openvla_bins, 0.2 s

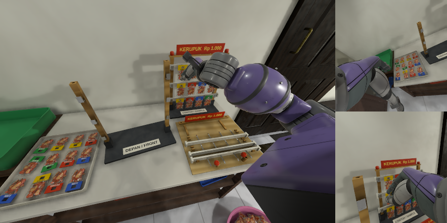R 71 -155 486, -47 19 86, 45 -79 41, 6, tips 15 34 124, 21 54 126, 4 57 126, -12 57 122. L -426 137 49, 0 77 64, 53 54 -65, 96, tips 15 12 123, 21 -106 124, 4 -106 125, -13 -107 122. Base. Head -32 40. Camera 1276, 0 -77 -64

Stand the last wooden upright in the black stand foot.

125 105 112 106 131 91 0 128 131 128 128 128 128 128 125 128 128 126 128 128 128 128 128 128 128 255 128 128 128 128 128 128 128 128 128 128 128 128 128 128 128 128 128
